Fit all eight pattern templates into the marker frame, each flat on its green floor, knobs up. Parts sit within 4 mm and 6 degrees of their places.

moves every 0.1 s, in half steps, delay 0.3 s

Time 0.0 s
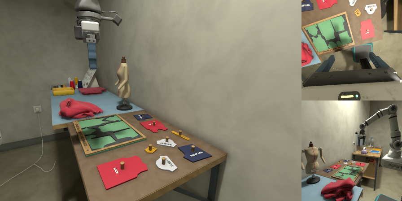C514 R450508383499600500537500407110e402401321

hold
B503500504
B512500513
B524501527
B534501541
R501502504 B540501550
B542502558
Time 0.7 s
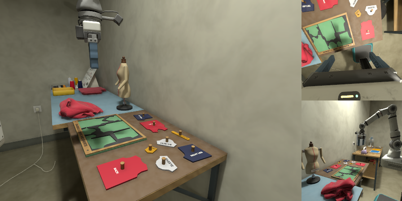C514 R453507386500600500539500408110e405401323

B540503558
B533503553
B523504540
B510505520
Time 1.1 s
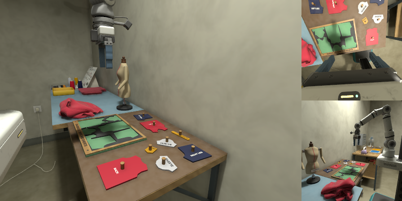C514 R458508401499600500548500412110e417401333

hold
R499498496
hold
hold
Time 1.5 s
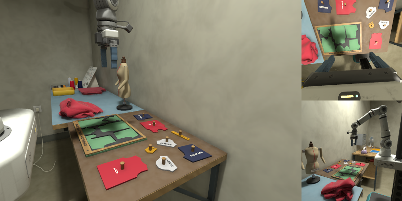C514 R457508408499600500554500416110e421401337

hold
hold
R504502499500502500460 B500500500
R513506495500506500460
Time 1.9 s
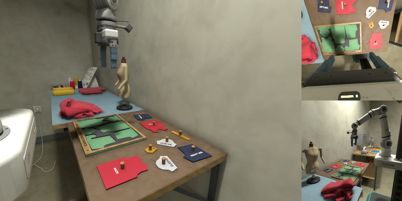C514 R457508407499600500554500416110e421401337

R535514490500514500460
R556524484500524500500
R582542479500536500460
R601560473500546500460
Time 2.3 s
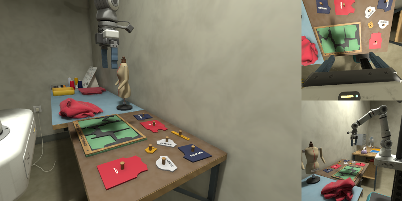C514 R460509406499600500550500413100e422402337

R612582469500550500460
R616598466500550498460
R618612466500552498468
R616622466500552498500
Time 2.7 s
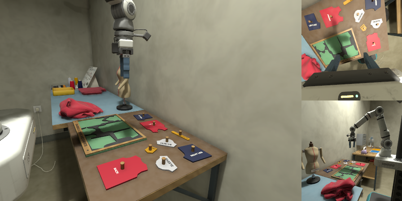C514 R479521401498600500522500402064e434406344

R616628466500552498500
R616628468500552498500
R618620468500552498500
R616608468502552498500
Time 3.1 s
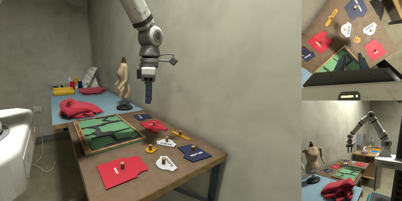C514 R504545394499600500485500401032e456419354

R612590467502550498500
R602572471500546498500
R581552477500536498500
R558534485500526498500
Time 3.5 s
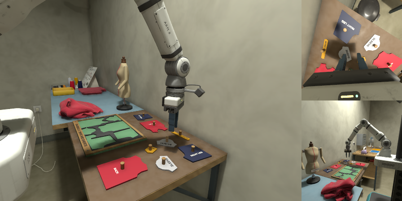C514 R527568388499600500450500414032e478438356

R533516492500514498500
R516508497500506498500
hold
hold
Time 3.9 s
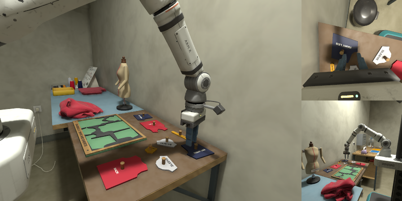C514 R540576384499600500433499425032e487448355

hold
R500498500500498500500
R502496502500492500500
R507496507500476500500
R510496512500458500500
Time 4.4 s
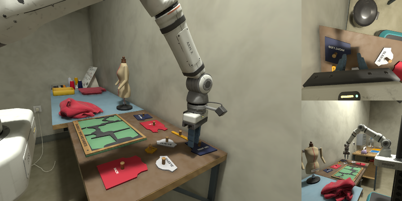C514 R541576384500600500433500425032e487449355

R516498519500436500500
R521498525500420500500
R524500528500410500500
R525500528500406500500
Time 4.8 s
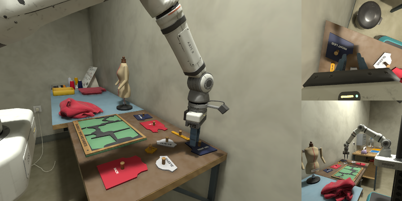C514 R543576387500600500457500410032e487450356

R523500526500410500500
R521498525500418500500
R516500519500436500500
R511500514500456500500
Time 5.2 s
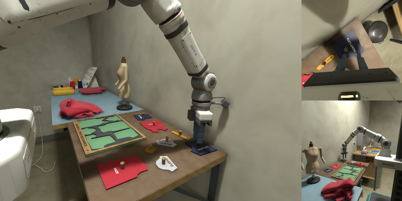C514 R548576392499600500521500402032e489455358

R507500507500476498500
R502500502500490500500
hold
hold
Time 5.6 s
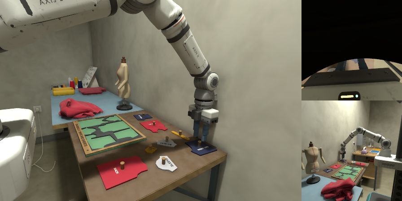C514 R551576396500600500553500415032e490458360

hold
R500506500
R500514500
R498524500
R498528500
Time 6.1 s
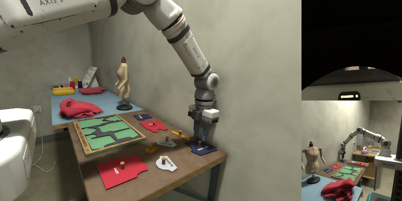C514 R551576396499600500554500416032e490458360

R500526500
R500520500500500498468
R500512500
R498506500
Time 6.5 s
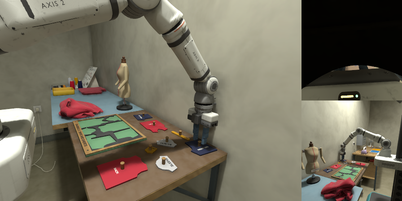C514 R551581396499600500554500416032e491462361

hold
hold
hold
hold
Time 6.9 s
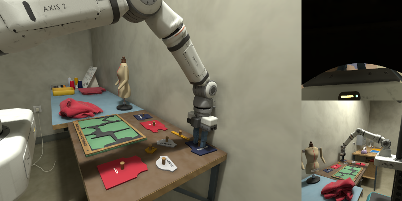C514 R551583396500600500554500416016e491463361

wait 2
R496492501500496500500
R486482503500492500500
R463460509500480500500
R440444515500466500500
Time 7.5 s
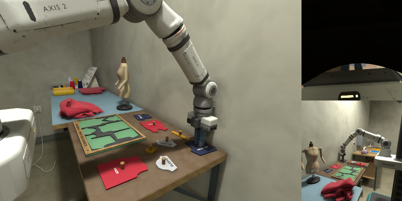C514 R551583396500600500555500416012e491462361

R411446525500448500500
R387462529500434502500
R372480534500426502500
R368492535500424502500
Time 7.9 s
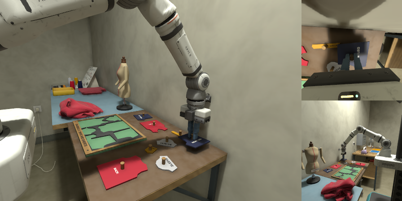C514 R539574399501600500573500432012e484450362

R368498535500422500500
R368500533500422500500
R368500533500422500500
R368500535498424502500
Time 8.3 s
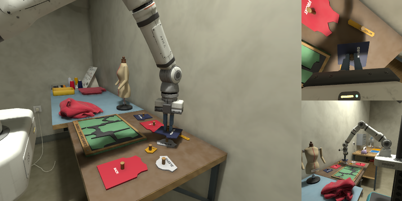C514 R512571406500600500598500480012e470439368

R376504533498428502500
R385512529500434500500
R411524523500448500500
R436530516500462502500
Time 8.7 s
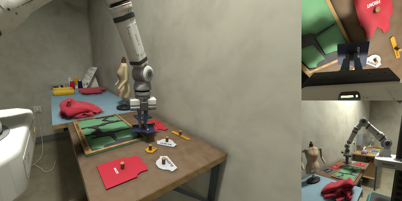C514 R485572413500600500594500534012e456433375

R467526508500480502500
R486516503500492500500
R496506503
hold
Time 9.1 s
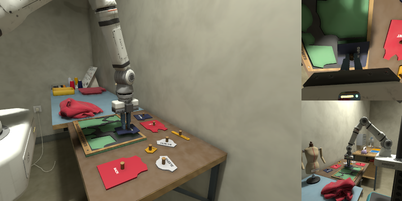C514 R471577416500600500580500560012e450435381

hold
hold
R502502500
R502504502
R502506502
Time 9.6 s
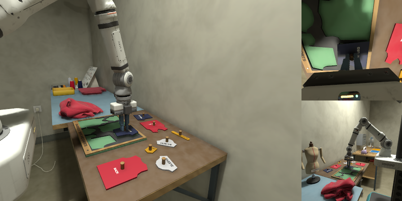C514 R470578416500600500580500560012e450436382

R502506502
R500506500
R500506500
R500506500
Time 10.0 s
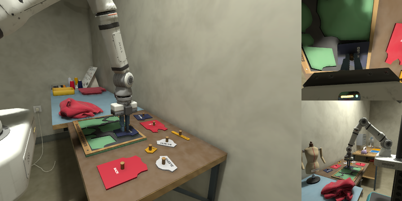C514 R471579417500600500580500560012e451437382

R500506500
R500506500
R500506500
hold
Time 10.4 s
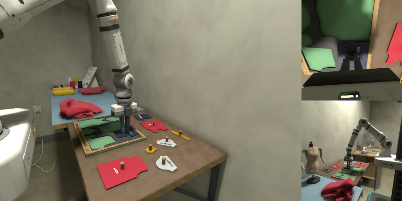C514 R471581417500600500580500560012e451438383

hold
hold
R500500498500500500512
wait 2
R500500500
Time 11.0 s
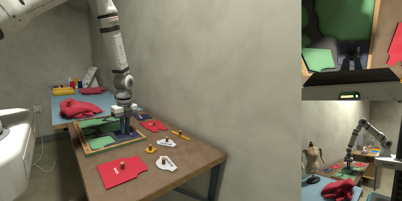C514 R471581417500600500580500560012e451438383

hold
hold
hold
hold
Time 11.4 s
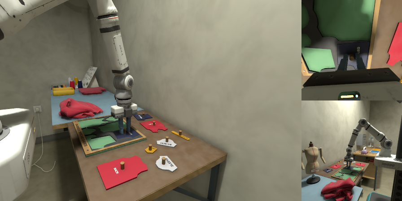C514 R471581417500600500580500560024e451438383

R503492495
R510482490500500500508
R527466471
R546456451
R568462428
R581478412
R586494407
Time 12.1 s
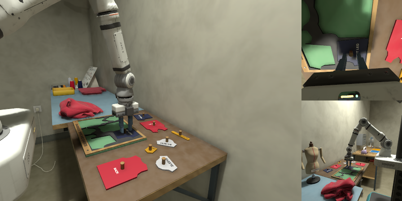C514 R475577413500600500580500560032e453433377

R583506411
R566516429500500500500
R547522449
R525520471
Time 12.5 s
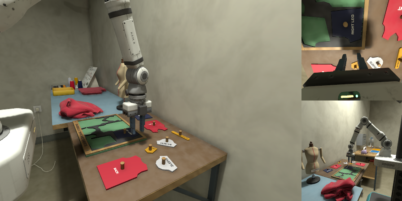C514 R491573395500600500580500560032e464431365

R512512488
hold
hold
hold
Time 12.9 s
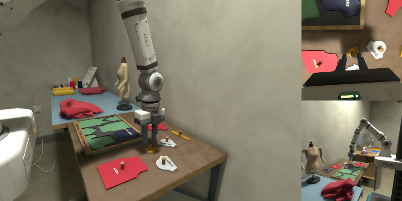C514 R500577386499600501580500560032e470434361

R500506502
R501514504
R501520504
R500522502
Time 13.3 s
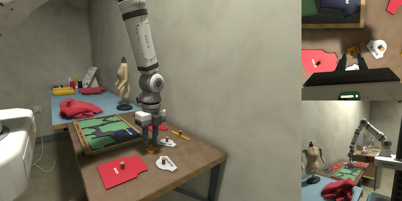C514 R500577385500600500580500560032e471434362

R498522500
R500518500500500500468
R500510502
R500506500
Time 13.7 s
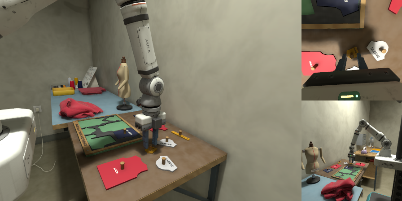C514 R500581386500600500580500560032e473438364

hold
hold
hold
hold
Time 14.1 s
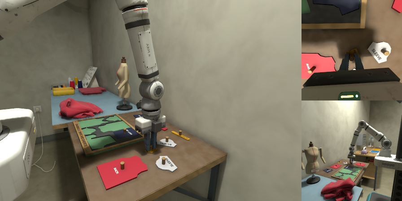C514 R500583386500600500580500560013e473439364

hold
R496492501500504500500
R490482502500514500500
R479458508500532500500
R466440512500554500500
R450440517500578500500
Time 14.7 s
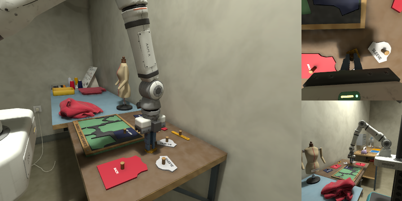C514 R499582386500600500582500557012e472437364

R439456519500596500500
R433476523500604502500
R431490525500608502500
R429498525500610502500
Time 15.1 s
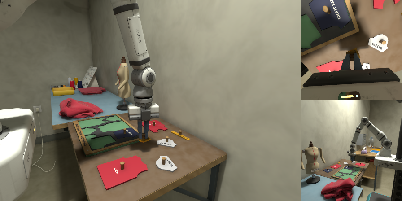C514 R490571389500600500600500509012e462428363

R429500525500610500500
R431500523502608500500
R431500523502608502500
R431500523502610502500
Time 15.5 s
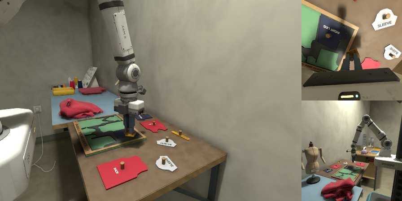C514 R475570395500600500577500436012e453425367

R431500525500610502500
R429500525500610502500
R429498523500610502500
R431498523500610502500
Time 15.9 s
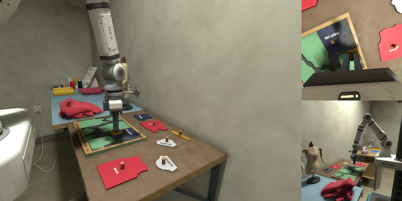C514 R461570399500600500509500400012e445424372

R431500523500608502500
R433508525500606500500
R437518522500598500500
R450530517502580500500
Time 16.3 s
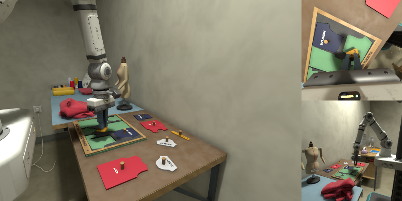C514 R447570404500600500436500423012e435423376

R464536513502558502500
R479530508500534502500
R490518502500516500500
R498508500
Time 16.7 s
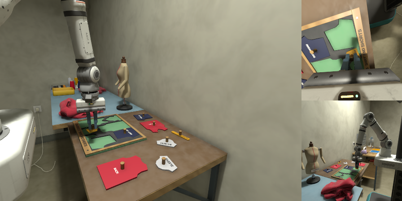C514 R436575408500600500404500470012e429427383

hold
hold
hold
R502502498
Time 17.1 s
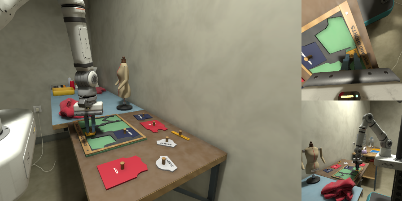C514 R435578409500600500403500477012e429429385

R504508497
R504510497
R502510500
R500508500
R500506500
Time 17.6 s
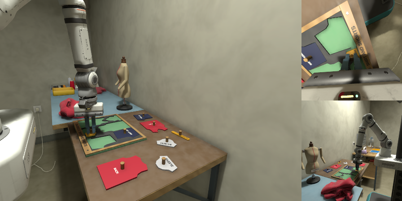C514 R435579408500600500403500477012e429430386

R500506500
R500506500
hold
hold
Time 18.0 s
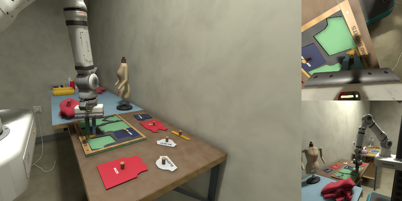C514 R435581408500600500403500477012e430432387

hold
R500500500500500500512
hold
hold
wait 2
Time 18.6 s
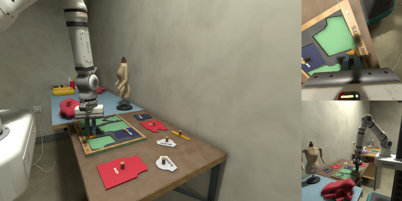C514 R435581408500600500403500477015e430432387

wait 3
R500492500
R500480500500500500508
R506462497
R513448492
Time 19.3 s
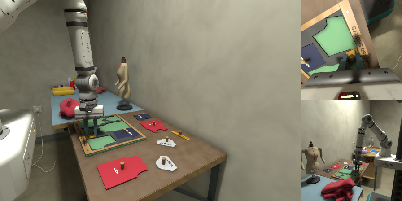C514 R435581408500600500403500477024e430432387

R535454479
R559470465
R589486451
R607496440
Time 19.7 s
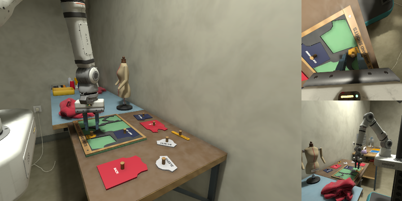C514 R438572406500600500403500477032e431425379

R619500431
R623500430
R625500430
R625500430
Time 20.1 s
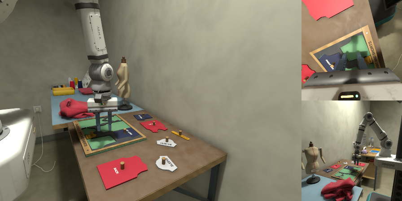C514 R459570395499600501403500477032e445423370

R623500428
R623502430
R619508431
R610514437498500498500
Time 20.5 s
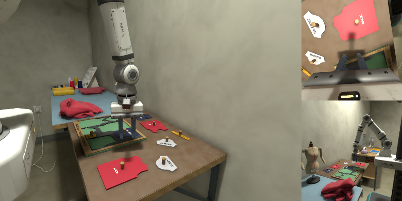C514 R485570380499600501403500477032e461424358

R589524451
R563532466
R535528481
R515518491
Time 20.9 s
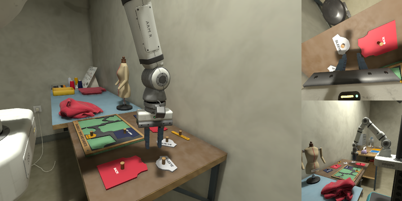C514 R507573368499600501403499477032e474430349

hold
R500502500
hold
hold
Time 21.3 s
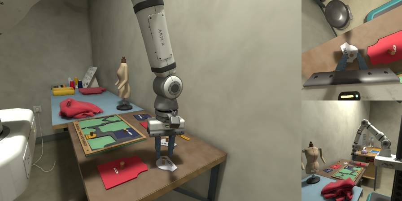C514 R512577365500600500403500477032e478434348

R498506500
R498512502
R500520502
R500522502
R500520500
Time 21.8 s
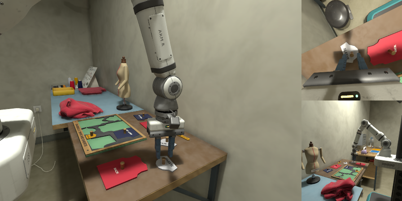C514 R511578365500600500403500477032e479434349

R500516500500500500468
R500510500
R500506500
hold
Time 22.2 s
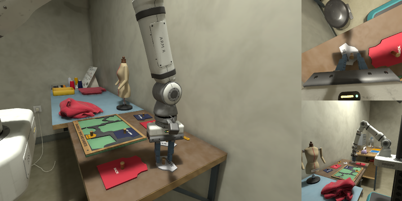C514 R512582366500600500403500477032e481438350

hold
hold
hold
hold
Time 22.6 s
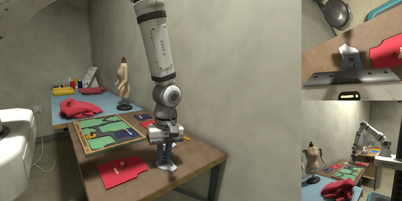C514 R512584366500600500403500477012e482438350

hold
R496492501500496500500
R491480506500490500500
R477458517500474500500
R458440528500454500500
R439442542500432500500
R424454551500416500500
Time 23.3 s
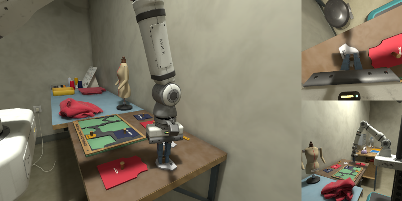C514 R510581366500600500404500472012e478435350

R415474558500406500500
R412490561500400502500
R412500561500400502500
R414500561500400500500
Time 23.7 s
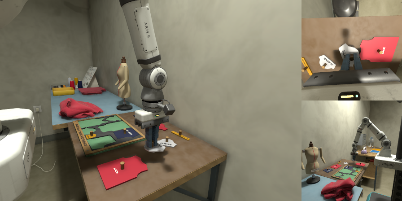C514 R497570375500600500430500428012e465426355

R411500559500400500500
R412500561500400500500
R412500561500400502500
R412498561500400502500
